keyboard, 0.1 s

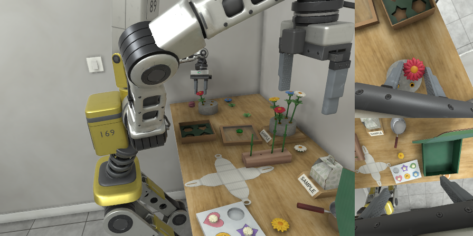R 210 175 426, 0 100 0, 21 0 -98, 110. L 85 488 1337, -11 93 -35, -86 9 51, 45. Base. Camera 1418, -4 43 90, 100 9 0

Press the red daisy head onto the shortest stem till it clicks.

L> f2 x3
